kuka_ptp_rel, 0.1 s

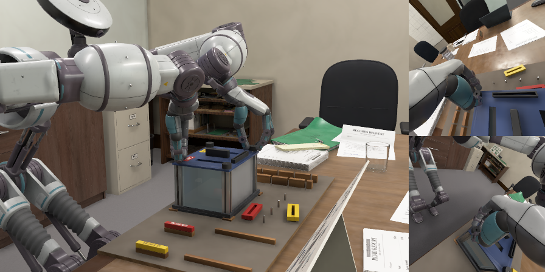R joints 137 53 -96 114 128 -70 -60, 587 -114 916, 0 -1 -100, -42 91 -1, 15, tips 21 39 153, 34 75 154, 9 75 155. L joints 145 35 -105 117 67 -91 107, 726 74 916, 0 1 -100, -90 -44 0, 16, tips 21 -40 154, 33 -76 154, 9 -77 154. Torso joints 275. Base. Camera 1177 -1154 1223, -43 88 -21, 90 44 -1

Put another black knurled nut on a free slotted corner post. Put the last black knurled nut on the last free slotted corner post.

R: PTP_REL {A1 1.48, A2 1.67, A3 -1.41, A4 2.59, A5 -4.66, A6 4.21, A7 10.51}
R: GRIP(0.6)
L: PTP_REL {A1 -0.52, A2 2.47, A3 0.51, A4 0.57, A5 -0.35, A6 5.93, A7 -9.72}
L: GRIP(0.1)
L: SET_middle({middle_x -0.6, middle_y 1.0, middle_z -0.2})
